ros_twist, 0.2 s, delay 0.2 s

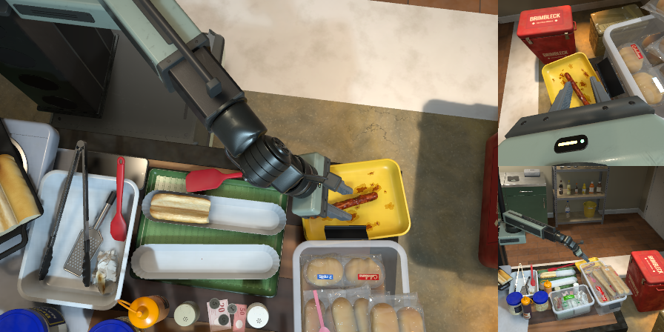R 649 -443 119, 66 -7 -75, 1 -99 10, 42. Camera 477 -612 1070, -3 22 -97, 99 13 0

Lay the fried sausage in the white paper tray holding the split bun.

twist: {linear: {x: -0.001, y: 0.000, z: -0.101}, angular: {x: 0.00, y: 0.01, z: 0.00}}
gripper: {position: 0.042}
